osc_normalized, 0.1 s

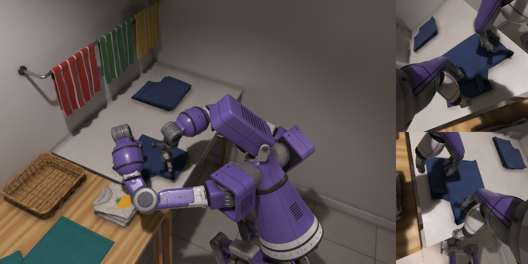R 408 242 932, -38 15 -91, 85 -34 -41, 59, tips 15 10 124, 21 84 125, 4 84 125, -13 84 122. L 532 334 923, -12 23 -97, -45 85 26, 60, tips 15 -9 125, 21 -84 126, 4 -85 126, -13 -85 122. Base. Camera -331 805 2032, 51 -51 -69, -67 -74 5

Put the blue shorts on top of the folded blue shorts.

[0.011, -0.015, 0.001, -0.004, -0.006, -0.007, -0.26, 0.000, 0.000, 0.000, 0.000, 0.000, 0.000, 0.000, 0.000, 0.000, -0.004, 0.007, 0.000, 0.014, -0.013, 0.001, 0.000, 0.000, 0.000, -0.25, 0.000, 0.000, 0.000, 0.000, 0.000, 0.000, 0.000, 0.000, 0.000, 0.000, 0.000, 0.000, 0.000, 0.000, 0.000]
